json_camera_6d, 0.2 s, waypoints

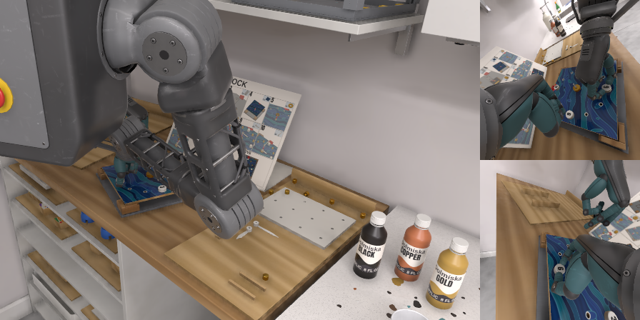R -329 62 1149, -22 88 43, -8 -45 89, 8, tips 18 30 107, 18 62 108, 6 45 63, -10 43 55. L -316 -56 1224, -6 89 45, -95 -18 24, 0, tips 21 -44 80, 17 -47 124, 7 -44 74, -10 -40 66. Base. Camera 1522, 6 -89 -45
{"right": {"position": [-0.329, 0.062, 1.149], "rotation": [-0.973, -0.159, -0.167, -0.078, -0.455, 0.887], "gripper": 0.008, "thumb": [0.018, 0.030, 0.107], "index": [0.018, 0.062, 0.108], "middle": [0.006, 0.045, 0.063], "ring": [-0.010, 0.043, 0.055]}, "left": {"position": [-0.316, -0.056, 1.224], "rotation": [-0.294, 0.415, -0.861, -0.954, -0.185, 0.237], "gripper": 0.000, "thumb": [0.021, -0.044, 0.080], "index": [0.017, -0.047, 0.124], "middle": [0.007, -0.044, 0.074], "ring": [-0.010, -0.040, 0.066]}, "base": [0.000, 0.000, 0.000]}

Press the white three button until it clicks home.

{"right": {"position": [-0.329, 0.063, 1.150], "rotation": [-0.973, -0.160, -0.165, -0.076, -0.455, 0.887], "gripper": 0.008, "thumb": [0.018, 0.029, 0.106], "index": [0.018, 0.063, 0.108], "middle": [0.006, 0.045, 0.063], "ring": [-0.010, 0.043, 0.055]}, "left": {"position": [-0.316, -0.057, 1.224], "rotation": [-0.294, 0.415, -0.861, -0.954, -0.185, 0.237], "gripper": 0.000, "thumb": [0.021, -0.044, 0.080], "index": [0.017, -0.047, 0.125], "middle": [0.007, -0.044, 0.074], "ring": [-0.010, -0.040, 0.067]}, "base": [0.000, 0.000, 0.000]}
